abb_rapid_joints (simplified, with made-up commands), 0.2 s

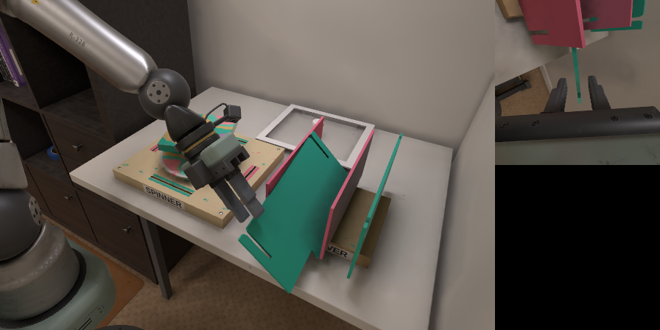R joints -55 36 -107 141 5 18 -43, 261 -315 136, -6 -70 -71, -9 -71 70, 31. Torso joints 352. Base. Camera -55 -499 507, 69 40 -61, 51 -86 0
MoveAbsJ [-55.4,35.6,-107.2,140.7,4.6,18.4,-42.8], v10, fine, tool0;
g_MoveTo 31.0;
Set_torso [351.6];
Set_base [0.0,0.0,0.0];

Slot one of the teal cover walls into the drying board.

MoveAbsJ [-46.3,33.6,-99.0,139.8,4.4,14.0,-42.4], v200, fine, tool0;
Set_base [-0.1,0.0,0.0];
